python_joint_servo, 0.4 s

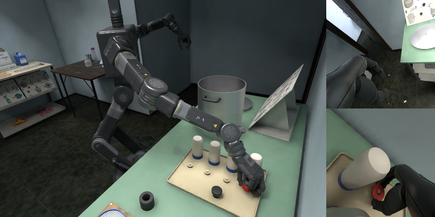R joints 52 56 -74 43 52 -39 49, 493 -659 21, -10 -10 -99, 73 -69 -1, 33, tips 15 22 124, 24 70 125, 6 70 125, -10 40 62, -21 39 56. L joints 66 83 -49 130 72 -78 47, 384 330 340, 0 0 -100, -100 0 0, 26, tips 15 -26 124, 24 -67 125, 6 -67 125, -10 -41 66, -21 -39 60. Torso joints 367. Base. Camera 220 -1144 641, -2 88 -48, 100 -2 -8
right.servo_j([0.913, 0.982, -1.297, 0.746, 0.902, -0.675, 0.847])
right.gripper.move(0.033)
right.move_thumb(0.015, 0.022, 0.124)
right.move_index(0.024, 0.070, 0.125)
right.move_middle(0.006, 0.070, 0.125)
right.move_ring(-0.010, 0.040, 0.062)
right.move_little(-0.021, 0.039, 0.056)
left.servo_j([1.148, 1.452, -0.861, 2.272, 1.254, -1.369, 0.814])
left.gripper.move(0.026)
left.move_thumb(0.015, -0.026, 0.124)
left.move_index(0.024, -0.067, 0.125)
left.move_middle(0.006, -0.067, 0.125)
left.move_ring(-0.010, -0.041, 0.066)
left.move_little(-0.021, -0.039, 0.060)
torso.move(0.367)
base.move(0.000, 0.000, 0.000)

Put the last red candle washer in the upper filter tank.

right.servo_j([0.987, 1.080, -1.329, 0.905, 0.906, -0.772, 0.875])
right.gripper.move(0.018)
right.move_thumb(0.016, 0.034, 0.122)
right.move_index(0.023, 0.065, 0.124)
right.move_middle(0.006, 0.064, 0.123)
right.move_ring(-0.010, 0.040, 0.058)
right.move_little(-0.021, 0.039, 0.053)
left.servo_j([1.146, 1.452, -0.862, 2.272, 1.252, -1.367, 0.814])
left.move_index(0.024, -0.068, 0.125)
left.move_little(-0.021, -0.039, 0.059)
